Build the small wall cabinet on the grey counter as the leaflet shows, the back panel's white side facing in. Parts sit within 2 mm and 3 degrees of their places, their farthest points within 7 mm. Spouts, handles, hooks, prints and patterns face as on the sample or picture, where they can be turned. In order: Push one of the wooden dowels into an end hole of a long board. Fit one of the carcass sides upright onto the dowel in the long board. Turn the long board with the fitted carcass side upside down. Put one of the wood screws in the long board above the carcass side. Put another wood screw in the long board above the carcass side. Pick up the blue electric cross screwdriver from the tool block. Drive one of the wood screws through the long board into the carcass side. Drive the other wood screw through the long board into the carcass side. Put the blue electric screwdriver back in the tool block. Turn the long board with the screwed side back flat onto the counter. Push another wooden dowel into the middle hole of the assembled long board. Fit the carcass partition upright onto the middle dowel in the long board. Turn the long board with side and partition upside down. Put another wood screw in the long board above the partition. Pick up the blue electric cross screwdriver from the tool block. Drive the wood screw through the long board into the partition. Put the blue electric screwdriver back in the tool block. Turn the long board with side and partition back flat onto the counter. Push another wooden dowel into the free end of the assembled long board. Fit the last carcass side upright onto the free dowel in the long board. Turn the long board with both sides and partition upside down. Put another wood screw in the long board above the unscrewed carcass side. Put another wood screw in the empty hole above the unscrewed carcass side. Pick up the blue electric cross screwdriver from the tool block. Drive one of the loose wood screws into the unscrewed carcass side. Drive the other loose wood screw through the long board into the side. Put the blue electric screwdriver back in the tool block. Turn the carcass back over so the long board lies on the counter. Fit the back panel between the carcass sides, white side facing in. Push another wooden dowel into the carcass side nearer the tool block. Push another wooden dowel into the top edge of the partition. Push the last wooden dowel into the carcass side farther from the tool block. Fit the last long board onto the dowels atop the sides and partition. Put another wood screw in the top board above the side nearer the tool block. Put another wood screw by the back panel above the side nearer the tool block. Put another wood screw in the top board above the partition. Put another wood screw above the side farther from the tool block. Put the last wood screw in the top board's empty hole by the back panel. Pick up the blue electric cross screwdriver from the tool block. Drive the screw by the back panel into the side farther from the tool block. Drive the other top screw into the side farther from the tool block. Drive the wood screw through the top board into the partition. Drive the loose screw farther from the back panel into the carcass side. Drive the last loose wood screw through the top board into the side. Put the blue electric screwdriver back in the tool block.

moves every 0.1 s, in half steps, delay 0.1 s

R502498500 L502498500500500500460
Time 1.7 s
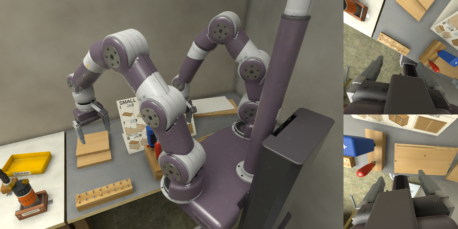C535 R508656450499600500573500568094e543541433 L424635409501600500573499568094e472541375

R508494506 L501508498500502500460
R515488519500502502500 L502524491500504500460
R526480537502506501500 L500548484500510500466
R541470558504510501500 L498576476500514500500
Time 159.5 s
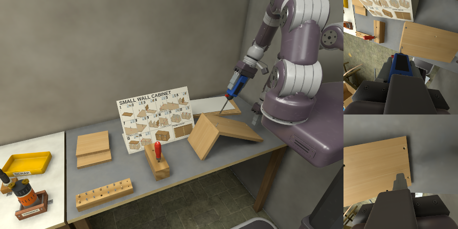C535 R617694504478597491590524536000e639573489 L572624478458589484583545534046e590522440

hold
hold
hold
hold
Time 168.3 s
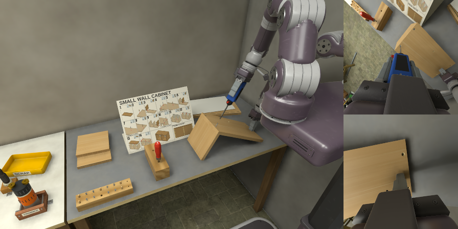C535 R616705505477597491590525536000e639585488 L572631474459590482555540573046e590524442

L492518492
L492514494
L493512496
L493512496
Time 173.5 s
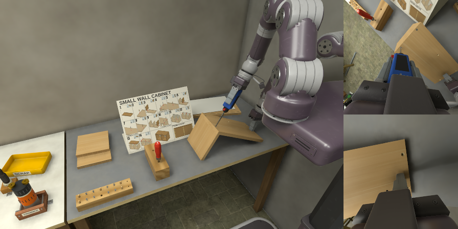C535 R616705505476597491590525536000e639585488 L568639472458589482554540574046e588530446

hold
hold
L488524493
L488524493
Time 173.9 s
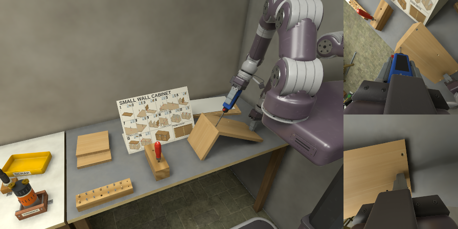C535 R616705505476597491590525536000e639585488 L568639473458589481553541574046e588530446

hold
L485524491
hold
hold
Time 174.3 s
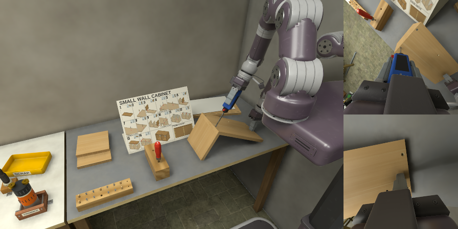C535 R616705505476597491590525536000e639585488 L568639472458589481553540574046e587530446

L488524493
L488524493
hold
L488524493
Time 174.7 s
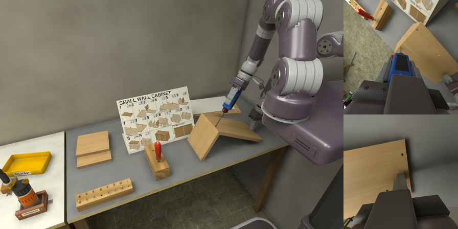C535 R616705505476597491590525536000e639585488 L568640472458589481553541574046e588530446

hold
L485524491
hold
hold
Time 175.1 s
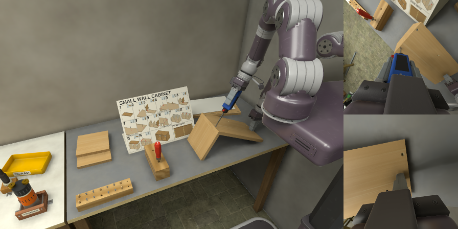C535 R616705505476597491590525536000e639585488 L568640472458589481553541574046e587530446

L488524493
L488524493
hold
L487524491
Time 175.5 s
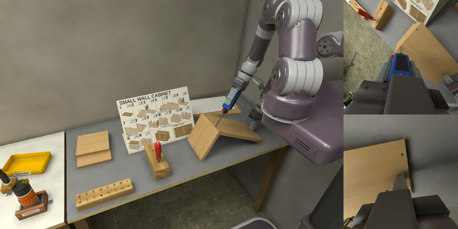C535 R616705505476597491590525536000e639585488 L568640472458589481553541574046e587531446

hold
hold
hold
hold
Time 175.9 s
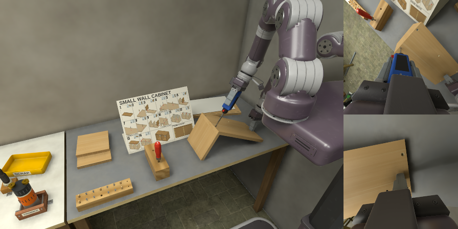C535 R616705505476597491590525536000e639585488 L568640472458589482553540574046e587531446

L488524493
L486526493
hold
hold
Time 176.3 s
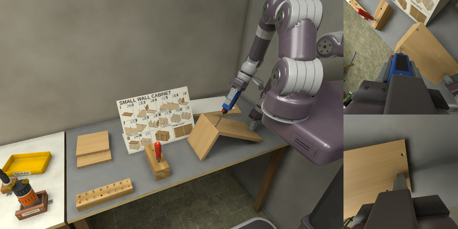C535 R616705505476597491590525536000e639586488 L568640472458589481553541575046e587531446

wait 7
R500498498 L490520492
R500488498 L493512496
R500470498 L500496498
R503452497 L506478500
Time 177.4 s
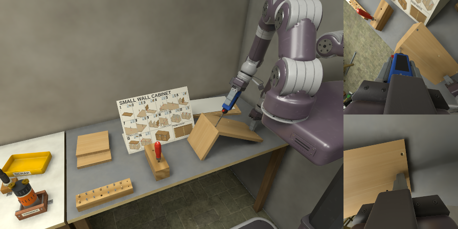C535 R616704505477597491590525535000e639584488 L568640472458589481553541574046e588531446

R516434496 L508456500
R530420495 L500444494
R546408495500502498500 L477448483
R558402494 L450458475
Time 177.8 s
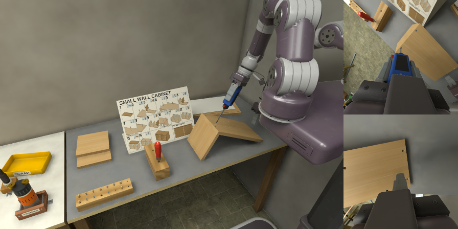C535 R619691505477597492590524536000e640570490 L568633473460590483556539573046e587524443

R563398495500502494500 L427476471
R565398494500506492500 L412494471
R569396495501510487500 L404504471
R571398496502512483500 L404506471500502498500
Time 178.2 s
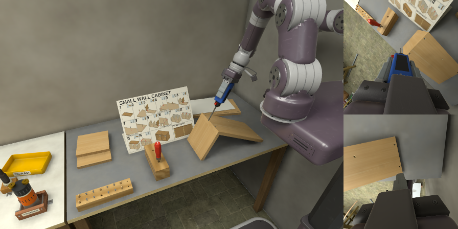C535 R632669504480598493592521533000e649547490 L553628467460590482556539573046e579518438

R571396496503512481500 L405510468501506496500
R569400495504512483500 L408510470500508492500
R563412495504510484500 L406510470501512487500
R552426495504510484500 L406510470502514483500
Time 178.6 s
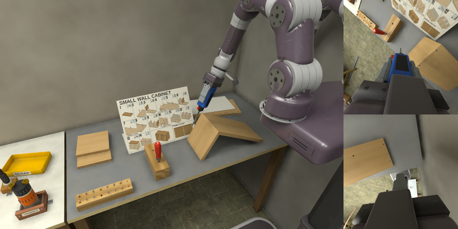C535 R648647504491600498597509525000e656524486 L533630462463592484560537571046e565518435

R534450496501508489500 L408510472502516483500
R522468498500504494500 L406512472502518483500
R512486499 L407512474502518483500
L407512476502516483500
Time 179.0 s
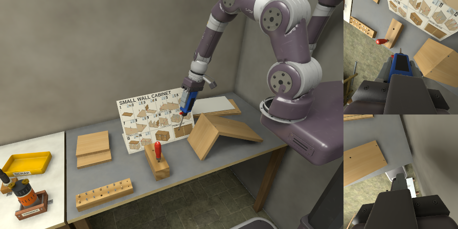C535 R656635503499600500598501519000e660513480 L512633456475596489573526563046e548519431

L408516478504516483500
L411522481504518484500
L412532487506518484500
L416540492506516484500
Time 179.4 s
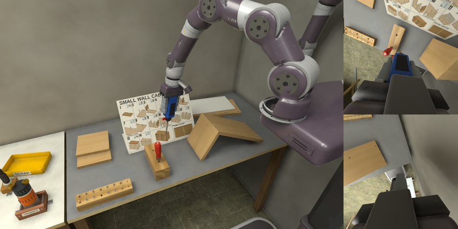C535 R656635503499600500598501519000e660513480 L492637452488599493583514554046e532525427

L425540496505516486500
L437534497505514488500
L458524498504510493500
L477514498503506497500
